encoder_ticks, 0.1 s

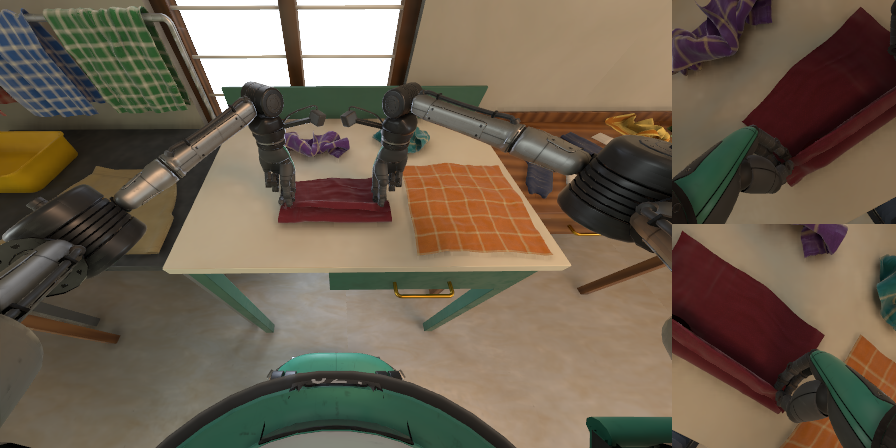R joints 83 29 -83 74 85 -94 45, 489 -111 887, -72 0 -69, 69 0 -72, 0, tips 16 45 122, 24 56 125, 5 54 124, -10 43 56, -22 42 51. L joints 67 26 -58 77 66 -107 42, 483 121 891, -72 0 -69, -69 0 72, 0, tips 22 -52 120, 23 -63 128, 5 -38 116, -10 -43 56, -22 -42 51. Torso joints 260. Base. Head 0 48. Camera 124 0 1303, 58 0 -81, 0 -100 0
2991,2375,1100,2891,3015,981,2560,0,16,45,122,24,56,125,5,54,124,-10,43,56,-22,42,51,2808,2347,1392,2924,2803,830,2524,0,22,-52,120,23,-63,128,5,-38,116,-10,-43,56,-22,-42,51,260,0,0,2048,2049,2595

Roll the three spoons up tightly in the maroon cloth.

2990,2347,1100,2834,3031,964,2532,0,17,58,116,22,48,121,5,47,121,-10,43,56,-21,41,51,2840,2334,1354,2866,2841,835,2507,0,22,-78,103,19,-34,115,5,-38,116,-11,-42,56,-21,-41,52,259,0,0,2048,2048,2595
